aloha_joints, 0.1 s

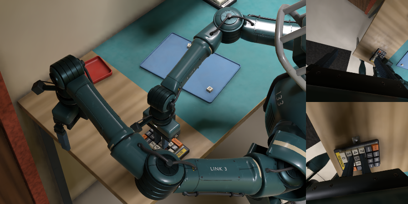R joints 92 -9 -104 73 -83 77 7, 420 123 47, 0 0 -100, 96 -29 0, 21. L joints 120 43 -103 64 -73 106 -159, 536 339 306, 0 0 -100, 0 -100 0, 110. Torso joints 387. Base. Camera 0 896 1340, 31 -54 -78, -88 -48 -2
[2.090, 0.746, -1.805, 1.122, -1.282, 1.846, -2.769, 1.00, 1.613, -0.156, -1.816, 1.271, -1.454, 1.346, 0.127, 0.19, 0.387, 0.000, 0.000, 0.000]

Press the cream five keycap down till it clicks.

[2.090, 0.746, -1.805, 1.122, -1.282, 1.846, -2.769, 1.00, 1.618, -0.155, -1.812, 1.273, -1.451, 1.351, 0.127, 0.30, 0.387, 0.000, 0.000, 0.000]
